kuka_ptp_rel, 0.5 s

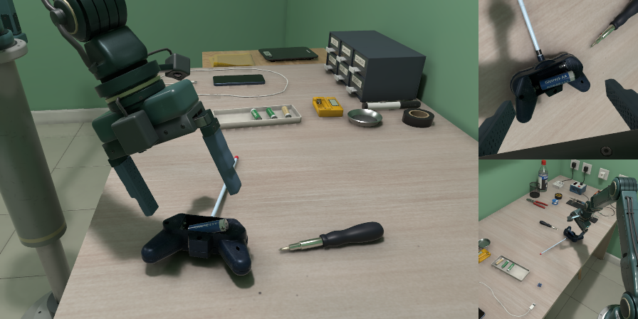R joints 50 53 87 -10 18 -117, 429 -447 841, 36 -19 -91, 87 -27 40, 106. Camera 457 -807 1096, 8 86 -51, 100 -9 -1

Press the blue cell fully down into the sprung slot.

PTP_REL {A1 0.41, A2 0.68, A3 0.69, A4 -0.82, A5 -1.75, A6 -2.50}
